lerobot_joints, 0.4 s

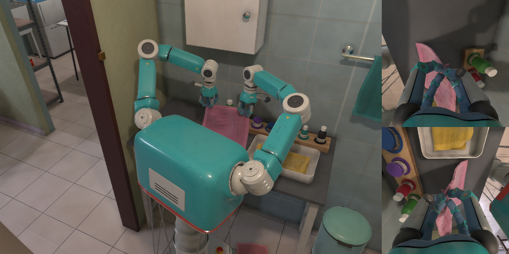R joints 118 28 -81 75 119 -90 -76, 446 20 204, -6 6 -100, -85 53 8, 1, tips 0 -4 122, 14 0 122, 0 10 119, -8 0 116. L joints 142 65 -115 118 -58 74 123, 396 208 204, 10 10 -99, 51 85 14, 0, tips 0 1 121, 13 0 119, 0 -11 120, -13 0 120. Torso joints 323. Base. Camera -617 -611 1020, 59 55 -59, 67 -75 -3
{"right_j1.pos": 117.9, "right_j2.pos": 27.9, "right_j3.pos": -80.6, "right_j4.pos": 75.1, "right_j5.pos": 119.3, "right_j6.pos": -89.9, "right_j7.pos": -76.1, "right_grip.pos": 1, "right_thumb_x.pos": 0.0, "right_thumb_y.pos": -4.2, "right_thumb_z.pos": 122.5, "right_index_x.pos": 13.6, "right_index_y.pos": 0.0, "right_index_z.pos": 122.5, "right_middle_x.pos": 0.0, "right_middle_y.pos": 10.5, "right_middle_z.pos": 119.2, "right_ring_x.pos": -7.8, "right_ring_y.pos": 0.0, "right_ring_z.pos": 116.0, "left_j1.pos": 142.2, "left_j2.pos": 64.7, "left_j3.pos": -115.5, "left_j4.pos": 117.5, "left_j5.pos": -57.8, "left_j6.pos": 74.3, "left_j7.pos": 123.2, "left_grip.pos": 0, "left_thumb_x.pos": 0.0, "left_thumb_y.pos": 0.6, "left_thumb_z.pos": 120.7, "left_index_x.pos": 13.4, "left_index_y.pos": 0.0, "left_index_z.pos": 119.4, "left_middle_x.pos": 0.0, "left_middle_y.pos": -11.5, "left_middle_z.pos": 119.8, "left_ring_x.pos": -12.7, "left_ring_y.pos": 0.0, "left_ring_z.pos": 119.6, "t1.pos": 322.5, "forward.pos": 0.0, "left.pos": 0.0, "turn_left.pos": 0.0}

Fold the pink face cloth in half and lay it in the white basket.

{"right_j1.pos": 121.1, "right_j2.pos": 34.2, "right_j3.pos": -78.1, "right_j4.pos": 72.6, "right_j5.pos": 123.4, "right_j6.pos": -97.4, "right_j7.pos": -80.5, "right_grip.pos": 0, "right_thumb_x.pos": 0.0, "right_thumb_y.pos": 16.8, "right_thumb_z.pos": 106.6, "right_index_x.pos": -17.5, "right_index_y.pos": 0.0, "right_index_z.pos": 100.3, "right_middle_x.pos": 0.0, "right_middle_y.pos": -10.8, "right_middle_z.pos": 104.5, "right_ring_x.pos": 3.7, "right_ring_y.pos": 0.0, "right_ring_z.pos": 108.7, "left_j1.pos": 147.9, "left_j2.pos": 58.8, "left_j3.pos": -111.3, "left_j4.pos": 109.0, "left_j5.pos": -51.9, "left_j6.pos": 79.9, "left_j7.pos": 123.2, "left_grip.pos": 0, "left_thumb_x.pos": 0.0, "left_thumb_y.pos": -15.8, "left_thumb_z.pos": 107.9, "left_index_x.pos": -7.2, "left_index_y.pos": 0.0, "left_index_z.pos": 105.9, "left_middle_x.pos": 0.0, "left_middle_y.pos": 10.7, "left_middle_z.pos": 104.1, "left_ring_x.pos": 7.9, "left_ring_y.pos": 0.0, "left_ring_z.pos": 105.2, "t1.pos": 321.3, "forward.pos": -0.1, "left.pos": 0.0, "turn_left.pos": 0.0}
